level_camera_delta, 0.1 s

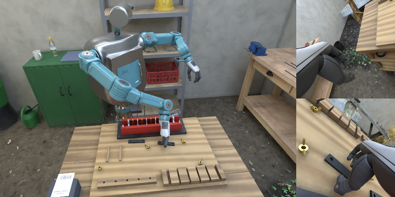R 80 835 773, 0 100 0, -14 0 -99, 31, tips 16 15 109, 16 78 109, 6 43 74. L 302 659 1202, 0 100 0, -74 0 67, 23, tips 15 -28 124, 22 -66 125, 5 -66 125. Base. Camera 1716, -2 56 83, 100 3 0

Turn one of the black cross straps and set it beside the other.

R500500500500500500501t499501500i500500499m500500500 L500500500500500500501t500500500i500500500m500500500 B500500500
